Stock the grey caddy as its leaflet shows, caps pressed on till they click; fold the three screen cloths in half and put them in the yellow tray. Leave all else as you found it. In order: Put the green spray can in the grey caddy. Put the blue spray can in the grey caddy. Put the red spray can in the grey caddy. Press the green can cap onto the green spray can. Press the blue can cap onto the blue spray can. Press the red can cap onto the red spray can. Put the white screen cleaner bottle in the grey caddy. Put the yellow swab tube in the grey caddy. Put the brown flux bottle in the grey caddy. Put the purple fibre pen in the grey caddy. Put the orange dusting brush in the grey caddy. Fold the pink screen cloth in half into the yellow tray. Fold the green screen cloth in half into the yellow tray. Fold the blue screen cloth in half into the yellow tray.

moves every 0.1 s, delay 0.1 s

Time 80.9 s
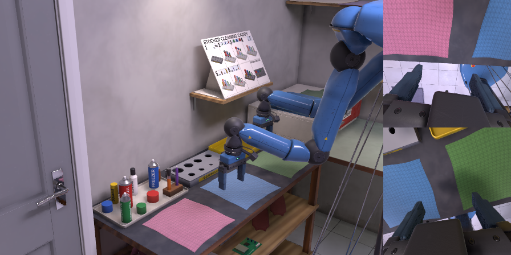C521 R585694710500600500574500567094e662643690 L540694606500600500574500568094e616659604

hold
B499501499
B498504495
B495508490
B493512485
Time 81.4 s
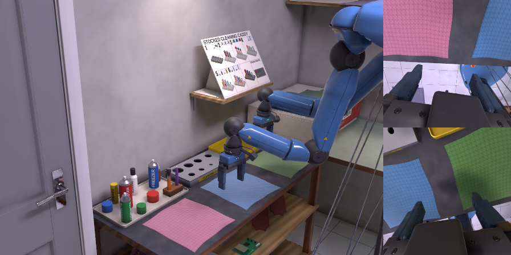C521 R586694711500600500575500567094e662643689 L539694606500600500574500567094e616659603

B491516481
B489520476
B486523471
B484526467
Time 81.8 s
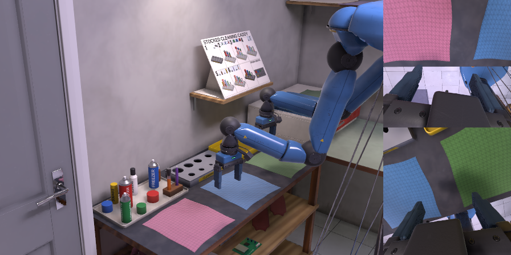C521 R588694708500600500579500562094e663643683 L536694607500600500579500562094e612659600

B483530463
B482533460
B481535457
B479537454
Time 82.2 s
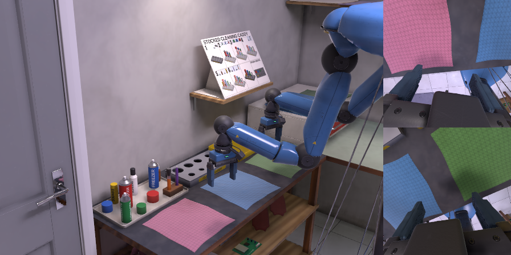C521 R594694705500600500585500552094e665643671 L530694610500600500585500552094e605659594

B478539452
B478540451
B477542449
B476543448
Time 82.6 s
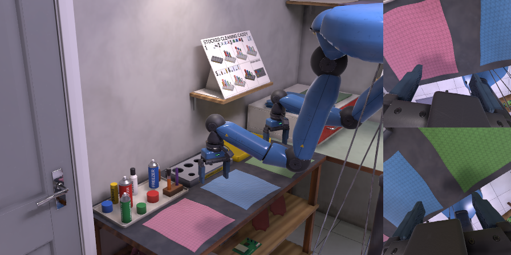C521 R600694699500600500592500539094e665643655 L522694615500600500592500539094e595659588

B476543447
B477542448
B477542448
B477542449
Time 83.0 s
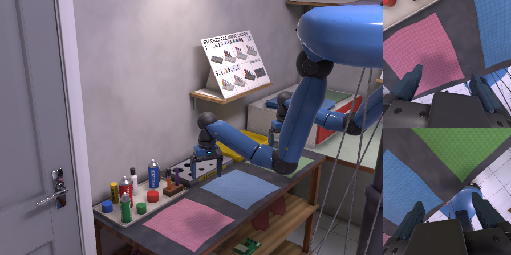C521 R605694691500600500597500524094e663643638 L515694621500600500597500524094e583659583

B478540451
B479538453
B480537454
B481535457
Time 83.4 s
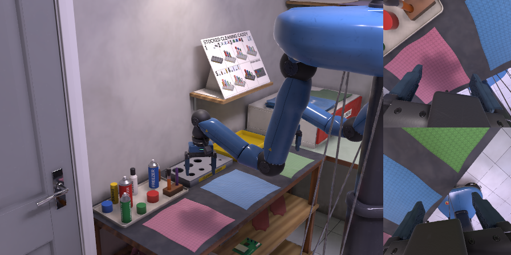C521 R609694684500600500600500509094e658643623 L510694628500600500600500509094e571659580

B482532461
B483528465
B485525469
B487522473
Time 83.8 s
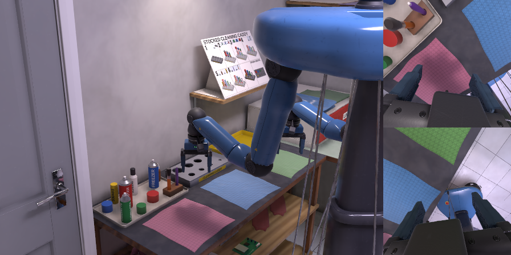C521 R611694678500600500600500497094e653643611 L506694634500600500600500497094e561659579

B490518477
B492514481
B494511487
B495507492
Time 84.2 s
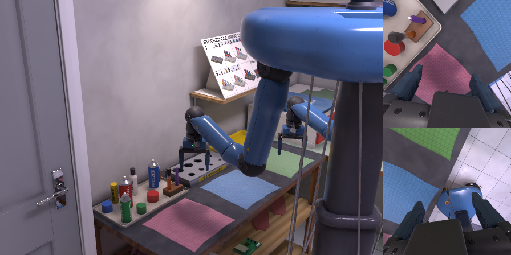C521 R612694674500600500600500490094e649643604 L504694638500600500600500490094e555659580

hold
hold
hold
hold
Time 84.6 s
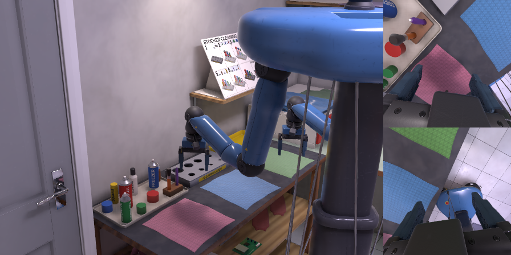C521 R612694674500600500599500489094e648643603 L504694638500600500599500490094e553659579

hold
hold
hold
hold
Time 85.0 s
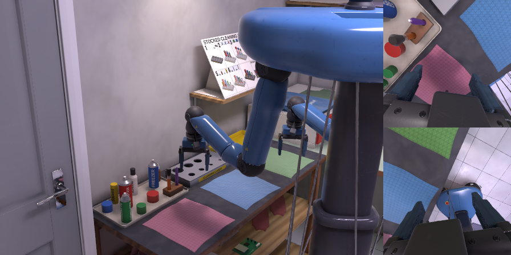C521 R612694674500600500599500490094e648643603 L504694638500600500599500490094e553659579

hold
hold
L495500497501497500500
L489500494501494501500
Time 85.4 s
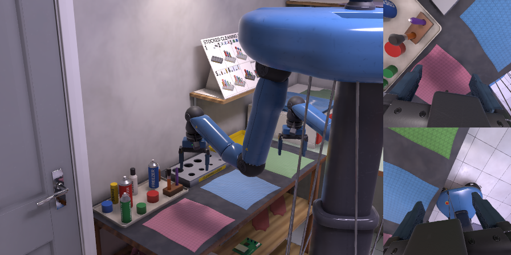C521 R613694674500600500599500490094e648643603 L504694638500600500600500490094e553659579

L483500490501492501500
L478500487502489501496
L474501485503487502500
L472501484503486502494
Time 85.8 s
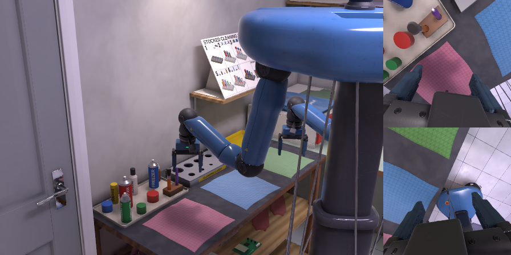C521 R612694674500600500599500490094e648643603 L496694633498600503600501505092e552658579

L471501483503485502500
L471501483503485502500
L471501483503485502500
L470500483503485502497
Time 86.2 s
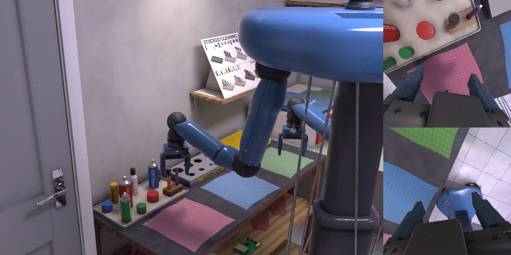C521 R612694674500600500599500490094e648643603 L483695626495600507596503527088e549658578

L470500483503485502507
L471500483503485502500
L471501482502485502500
L470500483502485502496
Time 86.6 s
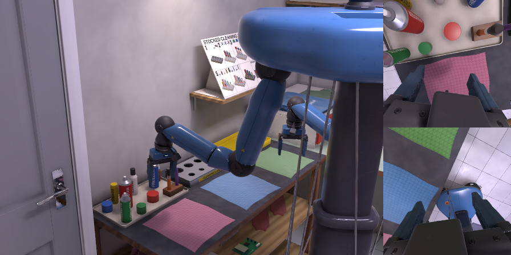C521 R612694674500600500599500490094e648643603 L470695618490599510587503549085e545657577

L471500483503485502500
L471500483503485502494
L471501482503485502504
L471501482503485502500
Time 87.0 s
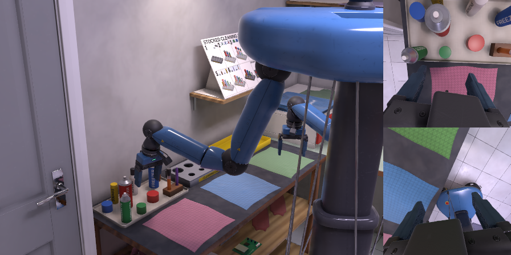C521 R612694674500600500599500490094e648643603 L456696611486598512574503568079e538656577

L470500483503485502500
L471500483503486502497
L474501484502487502500
L476500486502488502500
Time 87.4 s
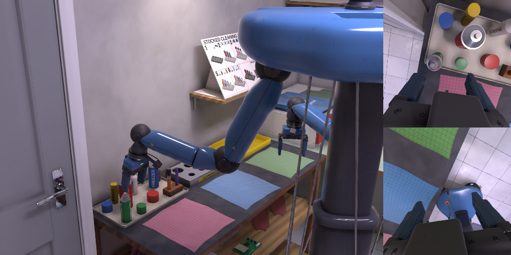C521 R612694674500600500599500490094e648643603 L443696603481597512557501582076e531653576

L481499489502490502500
L487499492501493501500
L494500496
L498500499500499501503
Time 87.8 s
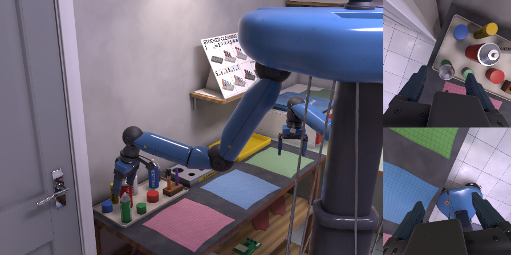C521 R612694674500600500599500490094e648643603 L436696599477597512545500589076e527651575

hold
L501499500
hold
L500500500500500500496
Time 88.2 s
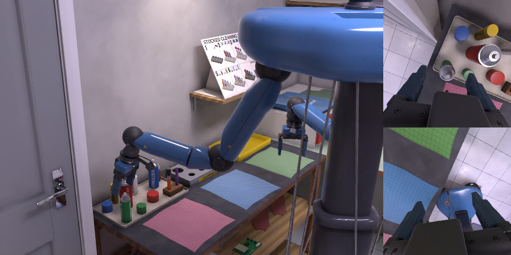C521 R612694674500600500599500490094e648643603 L436696599477597512545500589079e527652575

hold
hold
L500500500500500500506
R500504500e500505500 L500504500e499505500
R500512500e500513500 L500512500e499513500
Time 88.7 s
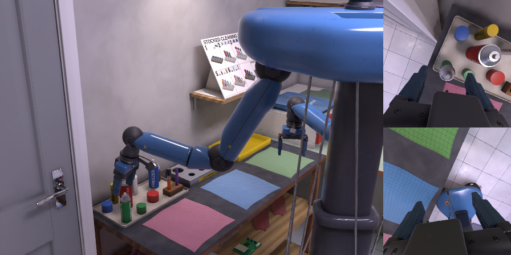C521 R612694674500600500599500490094e648643603 L436696599477597512545500589075e527651575

R500520499e500520500 L501520500e500519500
R500525500e500521499 L500525500e500521500
R500525500e500521500 L500525500e500521500
R500522500e500521500 L500522500e500520500
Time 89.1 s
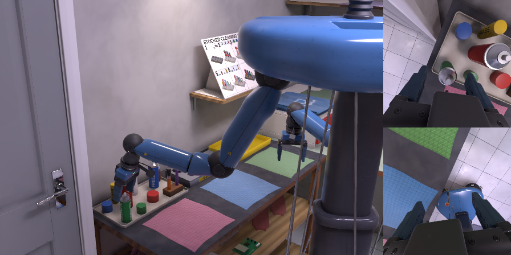C521 R612703674500600500599500490094e648650602 L436705599477597512545500589075e527659575

R500520500e500520500 L500520499e500520500
R501517500e500520500 L500517499e499520500
R501511500e500519500 L501511500e499518500
R500504500
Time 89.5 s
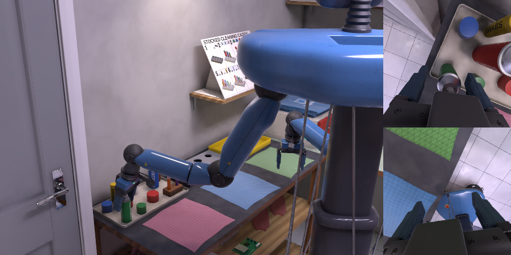C521 R612712674500600500599500490094e648659603 L436714599477597512545500589075e527668575

hold
hold
hold
hold
